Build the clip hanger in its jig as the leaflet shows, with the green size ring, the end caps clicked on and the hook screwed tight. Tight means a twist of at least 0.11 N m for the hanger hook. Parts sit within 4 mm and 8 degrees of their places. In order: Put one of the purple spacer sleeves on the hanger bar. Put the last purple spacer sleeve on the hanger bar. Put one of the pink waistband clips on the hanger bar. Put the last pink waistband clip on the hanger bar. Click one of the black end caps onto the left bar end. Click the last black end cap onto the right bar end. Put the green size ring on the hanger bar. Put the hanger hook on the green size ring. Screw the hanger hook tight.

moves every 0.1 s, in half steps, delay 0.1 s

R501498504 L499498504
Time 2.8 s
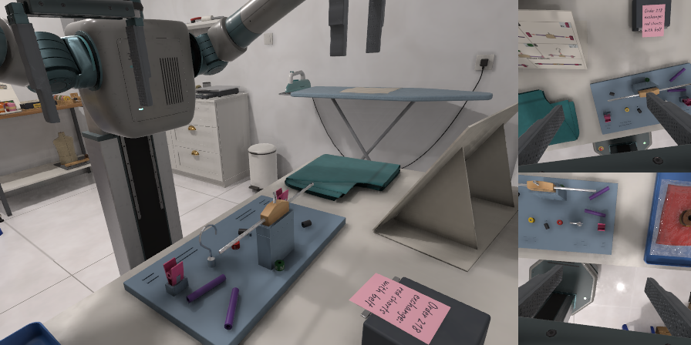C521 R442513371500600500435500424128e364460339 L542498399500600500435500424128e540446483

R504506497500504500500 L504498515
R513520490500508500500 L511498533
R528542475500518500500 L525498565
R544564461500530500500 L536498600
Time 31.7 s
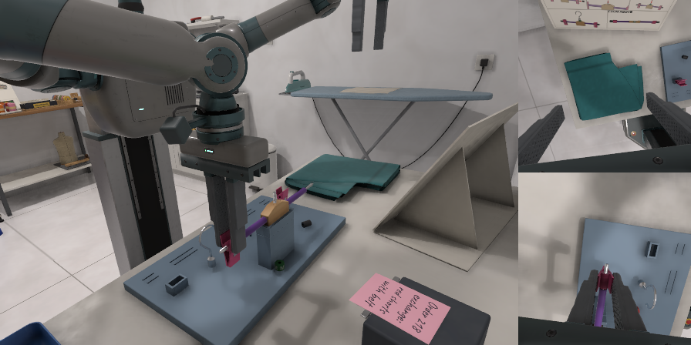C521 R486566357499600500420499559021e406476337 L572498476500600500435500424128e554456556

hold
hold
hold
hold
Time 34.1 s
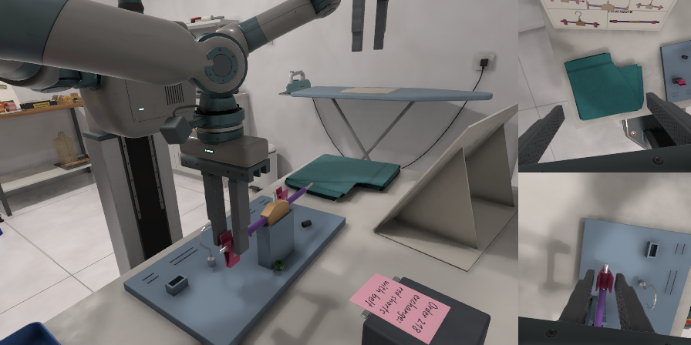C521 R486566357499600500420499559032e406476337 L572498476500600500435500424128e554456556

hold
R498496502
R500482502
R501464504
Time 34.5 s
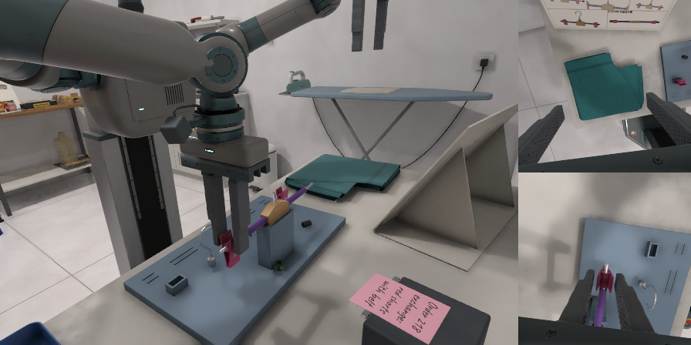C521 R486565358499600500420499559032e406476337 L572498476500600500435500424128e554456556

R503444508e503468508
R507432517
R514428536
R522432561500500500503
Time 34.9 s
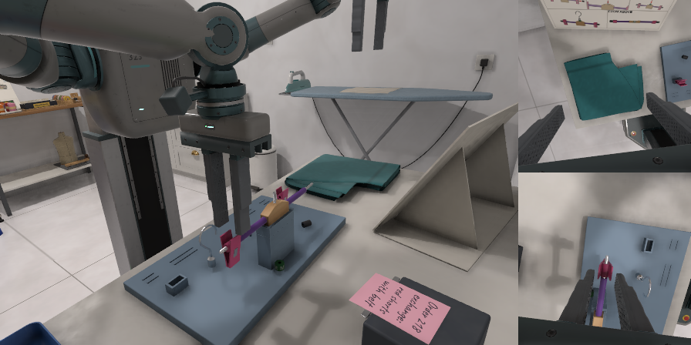C521 R487556359499600500420500559032e406472338 L572498476500600500435500424128e554456556

R532446596
R537462628
R540484648e594470546
R543504655
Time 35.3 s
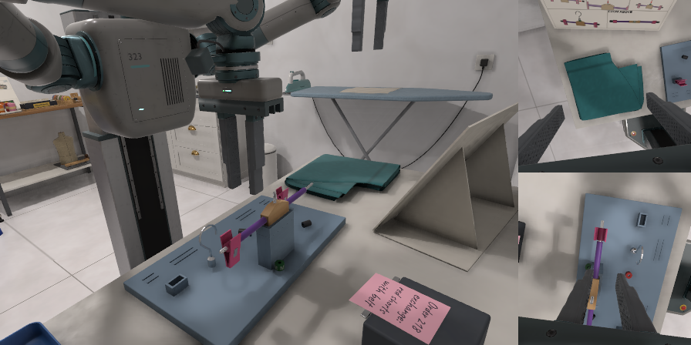C521 R493548376500600500420500559035e414466342 L572498476500600500435500424128e554456556

R543524653
R544540651
R544552647
R543562643e613528573
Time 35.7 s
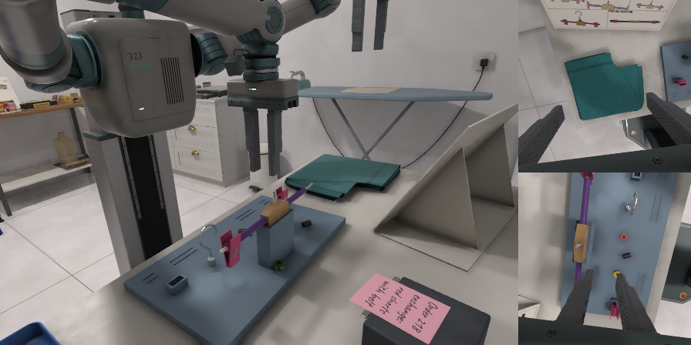C521 R501552402499600499420500559035e433463351 L572498476500600500435500424128e554456556

R537570632
R531578619
R523576594
R517568566
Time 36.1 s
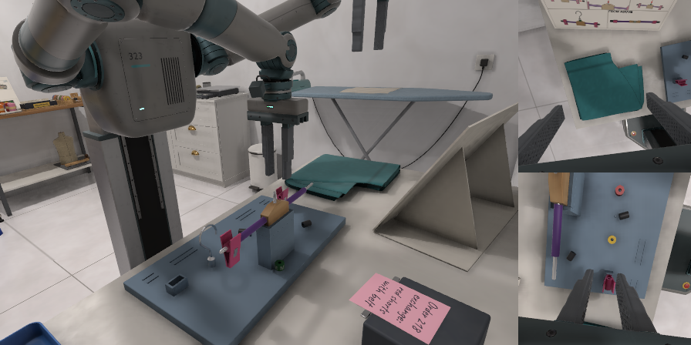C521 R508565424499600499420499559035e452469364 L572498476500600500435500424128e554456555

R508550539
R503534520
R499518508
hold
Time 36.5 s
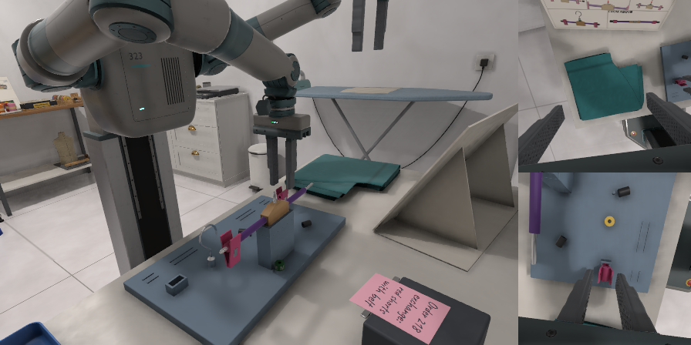C521 R510574431499600500420499559035e460475370 L572498476500600500435500424128e554456555

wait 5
R498498498
hold
hold
R496514499
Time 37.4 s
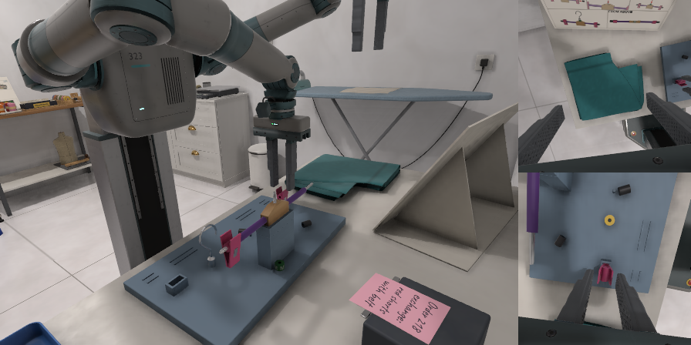C521 R510574431499600500420500559035e460476370 L572498476500600500435500424128e554456555

R496530499
R496536501500500498500
R496530501
R496518501
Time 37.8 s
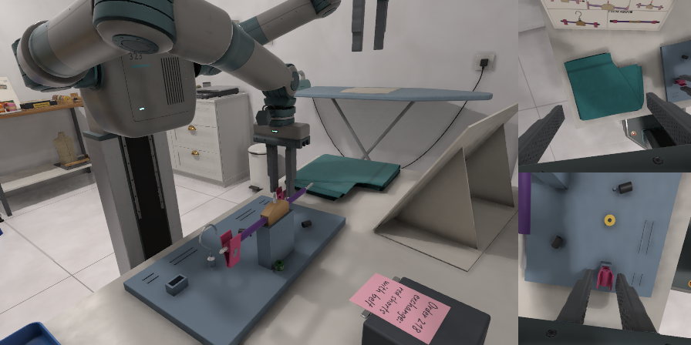C521 R510579431500600500420500559035e460479370 L572498476500600500435500424128e554456555

hold
hold
hold
R498498500502500500465
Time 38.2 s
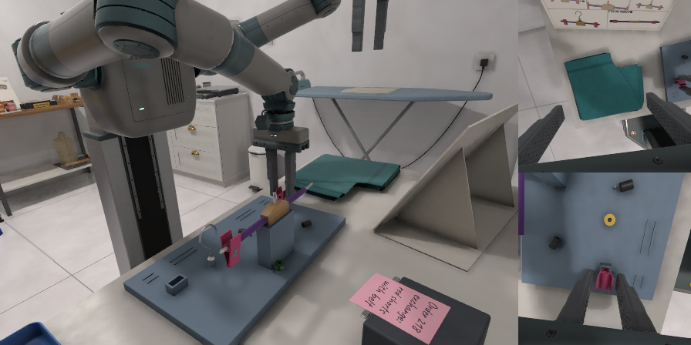C521 R510581431500600500419500559035e461480370 L572498476500600500435500424128e554456555

hold
hold
hold
hold
hold
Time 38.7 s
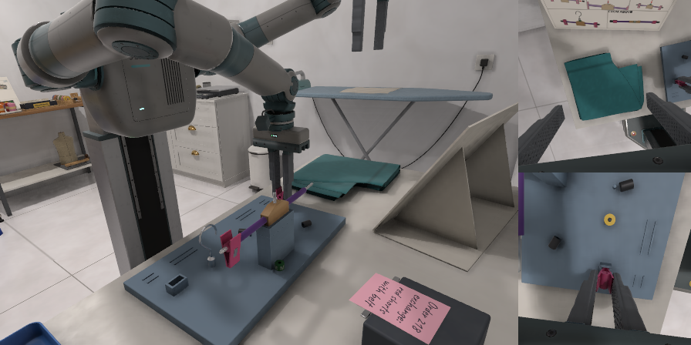C521 R510581431500600500419500559021e460481369 L572498476500600500435500424128e554456555

R498482500
R498464498
R503450495e494466501
R511450490
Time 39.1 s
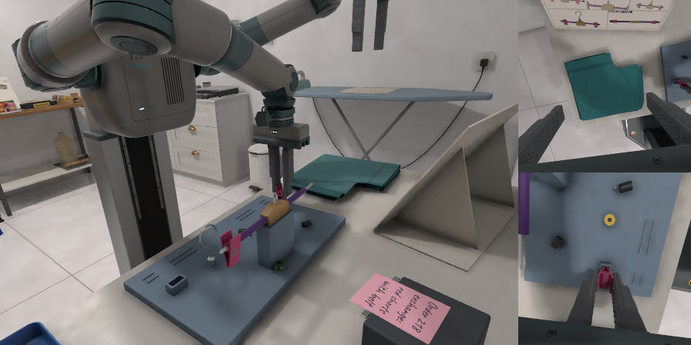C521 R510577431500600501420500559021e460479369 L572498476500600500435500424128e554456555

R538456482
R564464472
R580468467
R581470463
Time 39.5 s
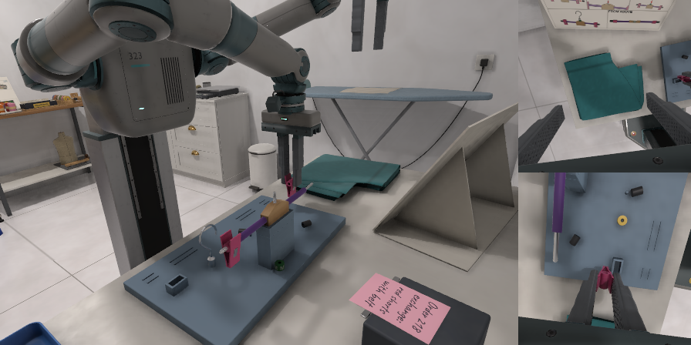C521 R518570427500600501419499559021e460475370 L572498476500600500435500424128e554456556

R566474455
R545480450
R523486454
R505492465
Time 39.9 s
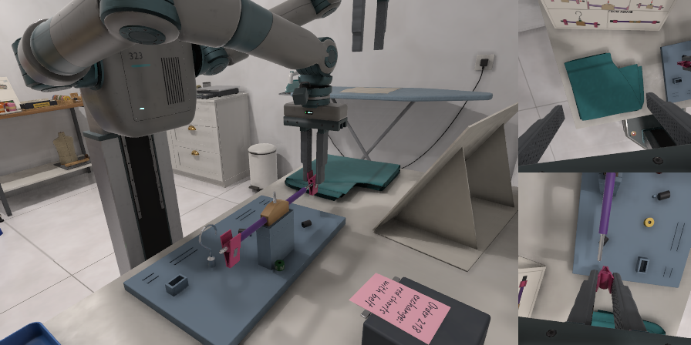C521 R528566420500600501419499559021e461476372 L572498476500600500435500424128e554456556

R497496480
hold
hold
hold
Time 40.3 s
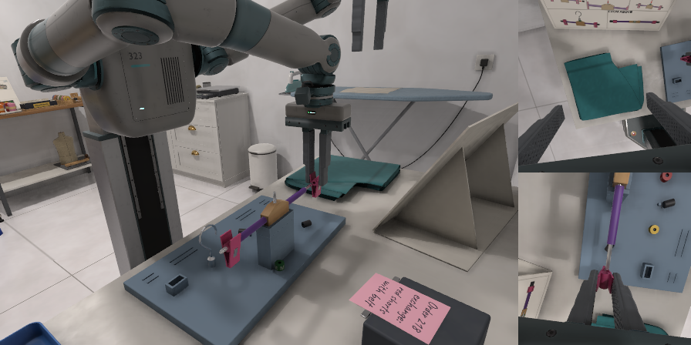C521 R529566416500600501419500559021e460476370 L572498476500600500435500424128e554456556

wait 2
R496498499
R493498497498498500500
R491498495
R491498491
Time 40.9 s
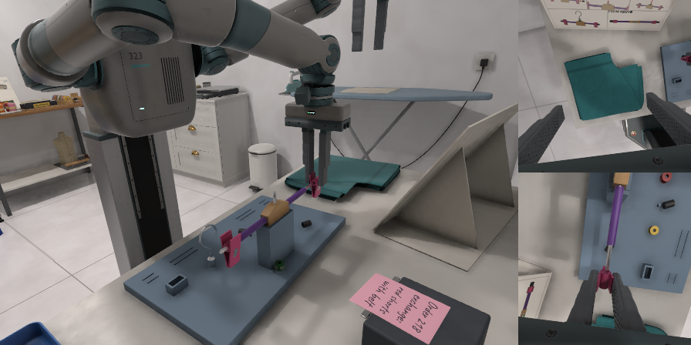C521 R528566416500600500419500559021e460476370 L572498476500600500435500424128e554456556

R490498489
R490498489
R490498489
R490498489
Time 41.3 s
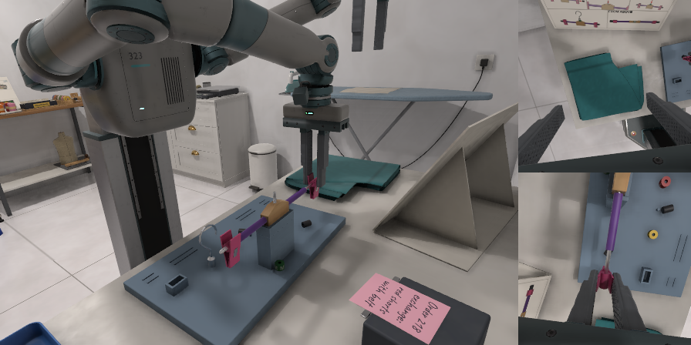C521 R527566414500600500419500559021e459476369 L572498476500600500435500424128e554456556

R490498487
R488498488
R488498488
R488498490
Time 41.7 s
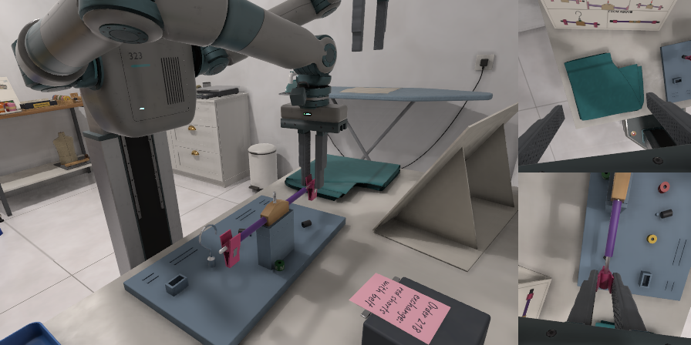C521 R526566412500600500419500559021e457475367 L572498476500600500435500424128e554456556

R490498489
R490498489
R490498489
R490498489
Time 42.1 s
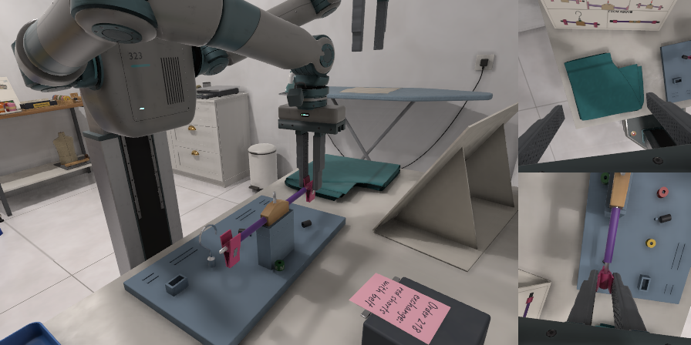C521 R524566411500600500419500559021e456475366 L572498476500600500435500424128e554456556

R488498490
R488498490
R488498490
R490498487
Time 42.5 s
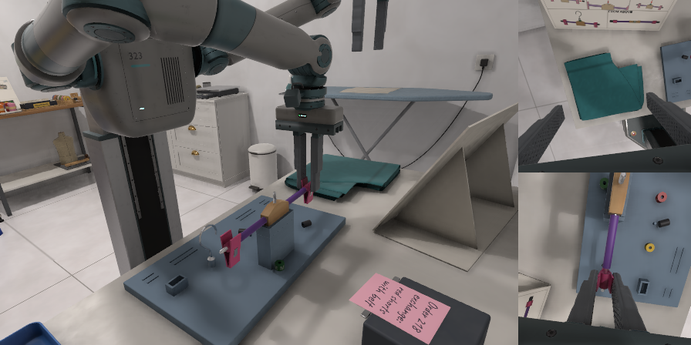C521 R523566409500600500419500559021e454475364 L572498476500600500435500424128e554456556

R492498489
hold
hold
R496498501
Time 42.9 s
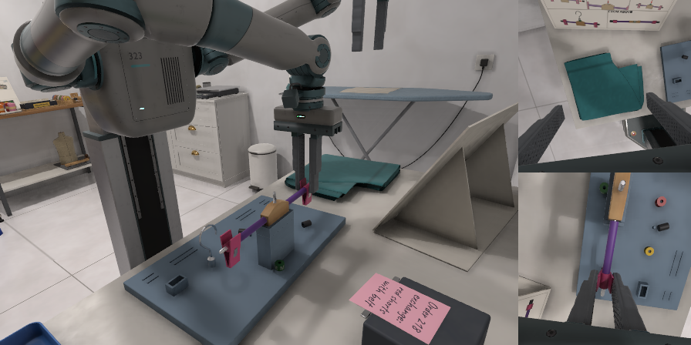C521 R522566407500600500419500559021e453475363 L572498476500600500435500424128e554456556

hold
hold
R498498500500500500511
hold
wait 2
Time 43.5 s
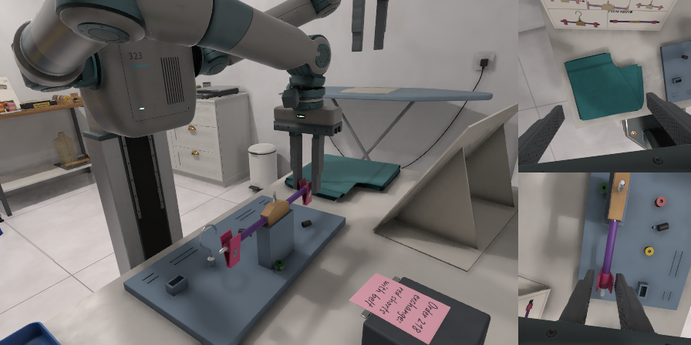C521 R522566408500600500419500559032e453475363 L572498476500600500435500424128e554456556

R496496499
R496480501
R498462502
R501444508498502500500e502464514
R506436513496504503500
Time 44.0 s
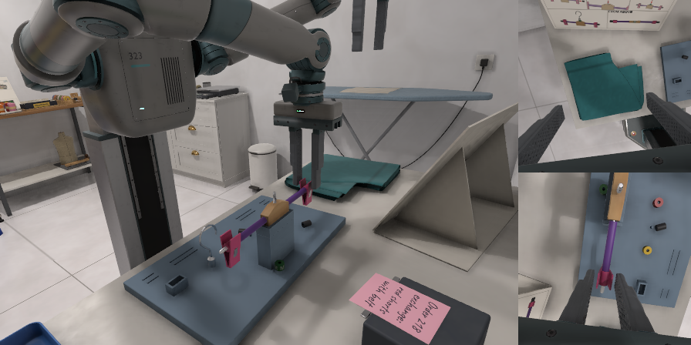C521 R522562408500600499419500559032e453474363 L572498476500600500435500424128e554456556

R518444523491512507500
R529460532484524513500
R543490542475538522500
R548518545469550531493
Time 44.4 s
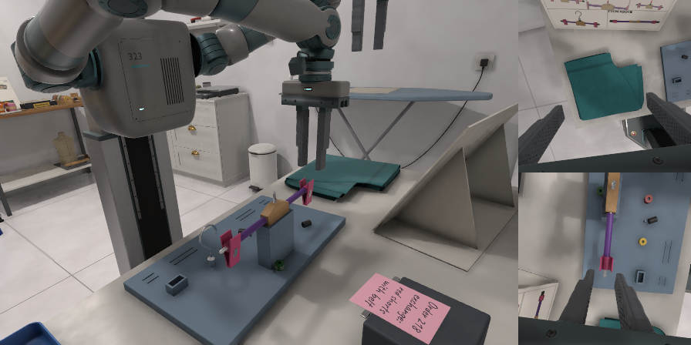C521 R526554412494600494425500566032e457467370 L572498476500600500435500424128e554456556

R540552536469552535500
R524580521473546533500
R497602496480536526500
R476612477485528519500
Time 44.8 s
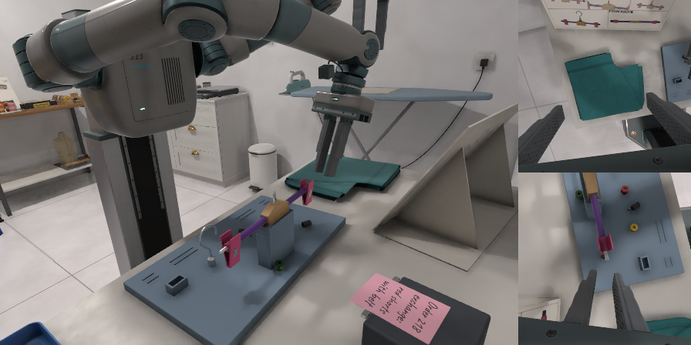C521 R533563417470594483447499585025e475475393 L572498477500600500435500424128e554456555

R460600466490516512500
R454580467495508505500
R461556474
R473536484
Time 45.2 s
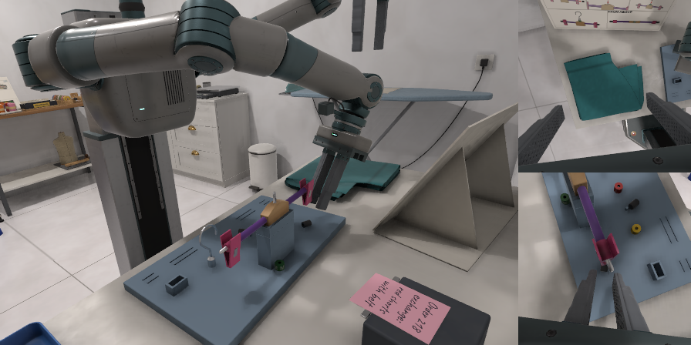C521 R527580412462590481456500590025e478488396 L572498476500600500435500424128e554456555

R485518492
hold
hold
hold
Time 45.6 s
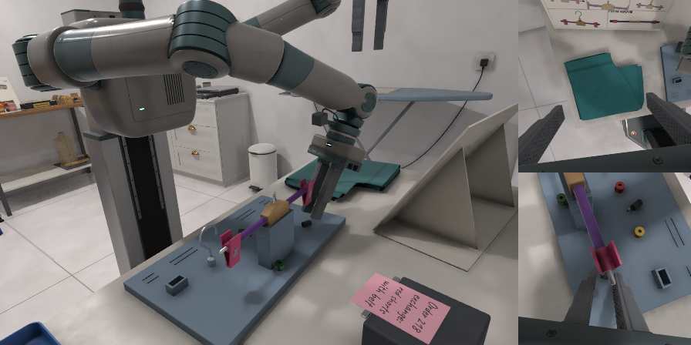C521 R525583411462591481456500590025e477490393 L572498476500600500435500424128e554456555

hold
R493512497
R489524496
R485528494
R487522494
R489512496
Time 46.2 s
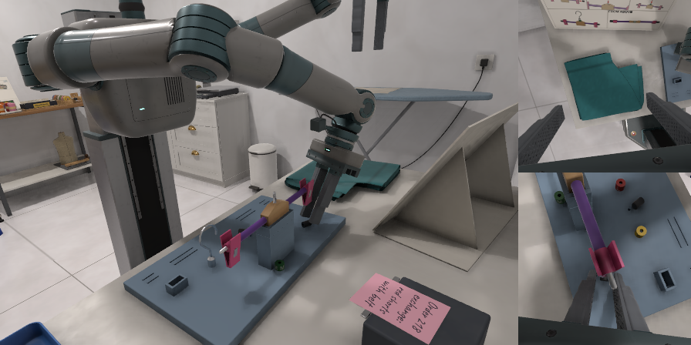C521 R523587410462591481456500590025e477491392 L572498476500600500435500424128e554456555

R494506499
hold
hold
R498498500500500500475
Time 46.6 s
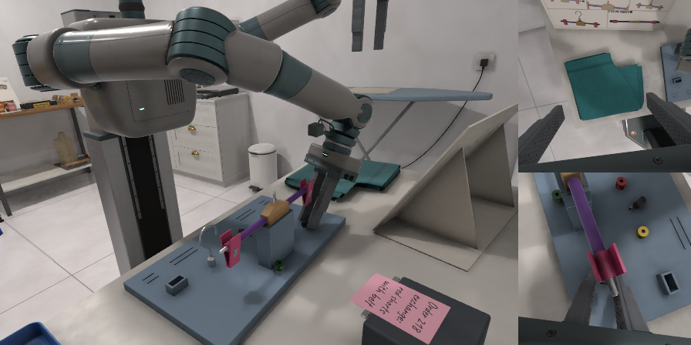C521 R523588410462591481456500590025e476492391 L572498476500600500435500424128e554456555

hold
hold
hold
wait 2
R507484507
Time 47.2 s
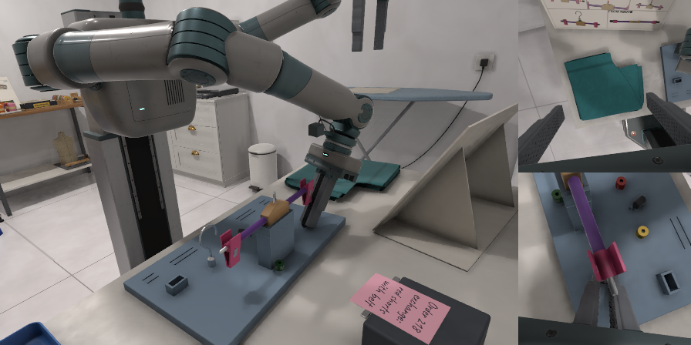C521 R523588410462591481456500590012e476492391 L572498476500600500435500424128e554456555

R519468515500498500500
R537450531500490500500
R551440542500476500500
R559434549500456498500
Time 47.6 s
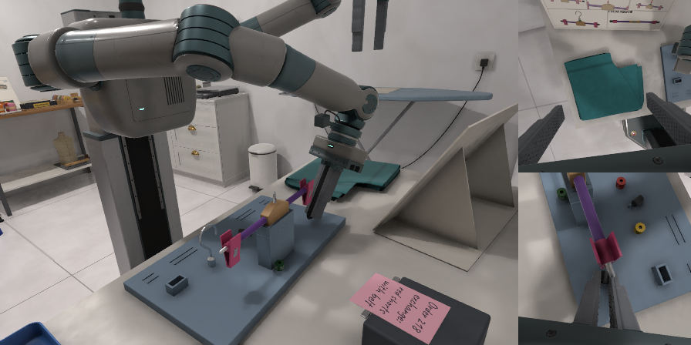C521 R527583413462591480453500588012e478491395 L572498476500600500435500424128e554456555

R555432550500440498500
R529434540498438498500e512450547
R498440525500444500500e498440512
R474448500500462500500
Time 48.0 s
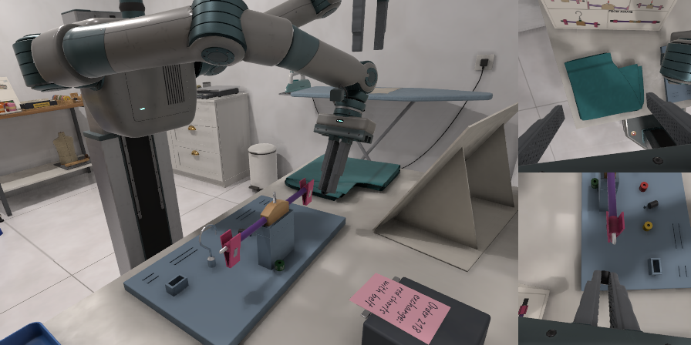C521 R535573420470591470430500572013e482485406 L572498476500600500435500424128e554456555

R460458480
R463472471
R472484476
R484492486
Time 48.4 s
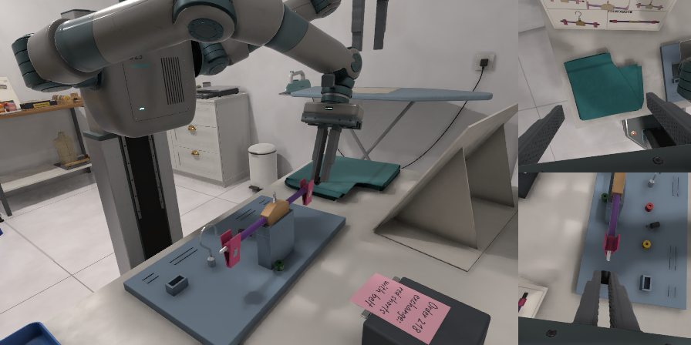C521 R530566418476591466419500559012e478475400 L572498476500600500435500424128e554455555

R491496493
hold
hold
hold
R495496497
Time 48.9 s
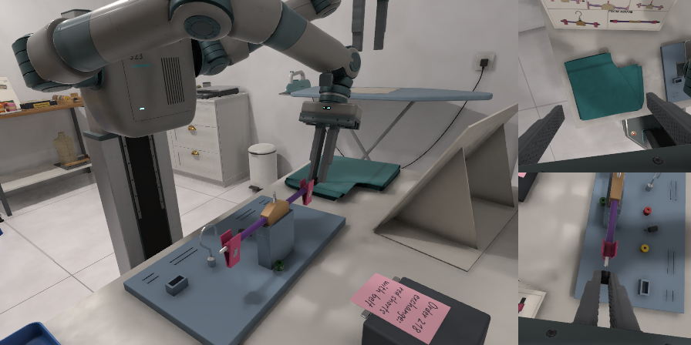C521 R529565417475591466419500559012e477474398 L572498476500600500435500424128e554456555

R493496495
R491496491
R490498489
R490498489
